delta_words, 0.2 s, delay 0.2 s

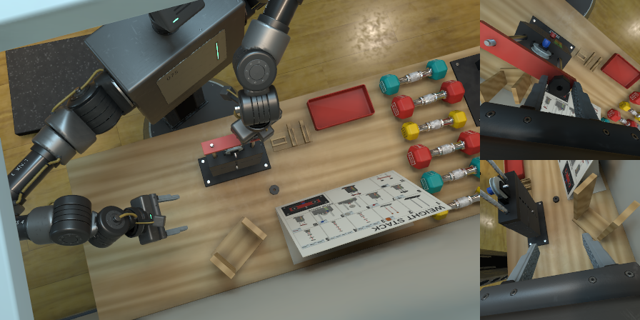R -157 1025 51, 62 77 18, 28 0 -96, 72. L 41 942 245, 1 100 0, 80 0 60, 41. Base. Camera 1311, 0 98 18, 100 0 0

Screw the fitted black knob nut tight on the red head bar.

R right 0 L up 1 ccw 22 B500500500
